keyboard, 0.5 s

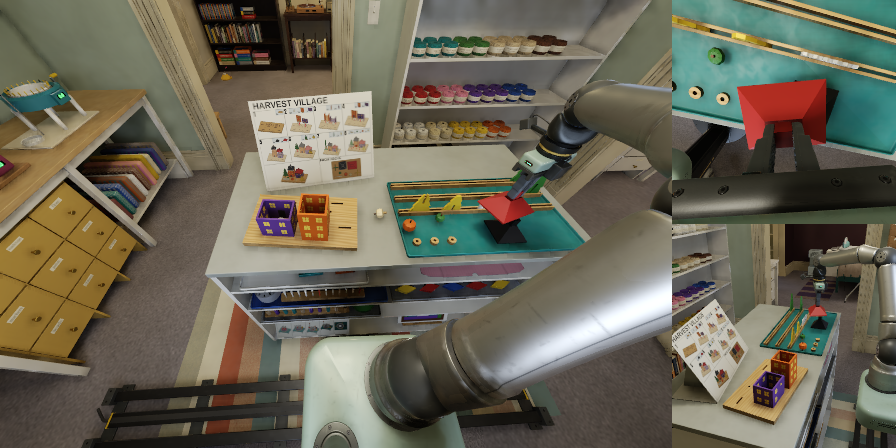R 478 410 434, 0 100 1, 93 0 36, 17. Base. Head -2 51. Camera 588, 0 78 62, 100 0 0

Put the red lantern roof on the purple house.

> a117 r11 w2 e4 x17
